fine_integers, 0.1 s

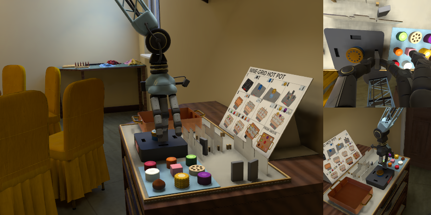R 683 -69 124, -1 -6 -100, -22 -97 6, 6, tips 0 -16 175, 30 95 176, 0 14 177, -30 95 176. Camera 254 -1009 424, 40 89 -23, 90 -42 -4
68345,-6927,12366,30592,-3434,-103,622,0,-1592,17508,3034,9500,17609,0,1360,17721,-3034,9452,17582

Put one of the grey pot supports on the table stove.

68455,-7013,11857,30470,-3552,-200,0,0,-456,17020,3034,9557,17581,0,-656,16776,-3034,9464,17573
